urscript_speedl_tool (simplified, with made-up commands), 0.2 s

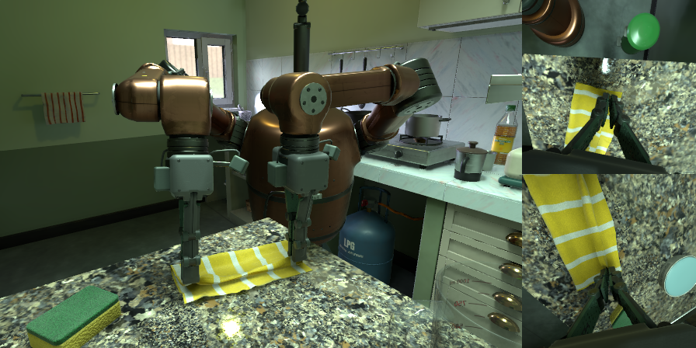R -116 288 443, 0 97 -24, 38 -22 -90, 5. L 62 292 511, 0 100 0, 38 0 -92, 4. Camera 1236, 0 28 96, 100 1 0

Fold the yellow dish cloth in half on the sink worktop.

right: speedl(in_tool([0.000, 0.011, -0.013, 0.00, 0.00, 0.00]), a=5)
right: rq_move(200)
left: speedl(in_tool([0.001, 0.013, -0.010, 0.00, 0.00, 0.00]), a=5)
left: rq_move(200)
